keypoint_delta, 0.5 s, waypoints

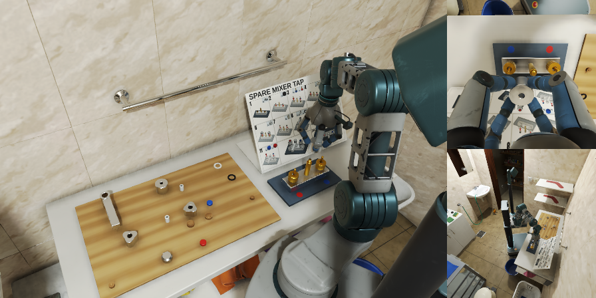R 326 744 874, -1 100 0, -96 -1 26, 37, tips 0 -28 157, 28 0 157, 0 28 157, -28 0 157. Base. Camera 916, 1 67 74, 100 -2 0

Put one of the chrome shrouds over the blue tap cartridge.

R535528502487499504515500496t500513495i479500490m500479490r523500489 B500500500
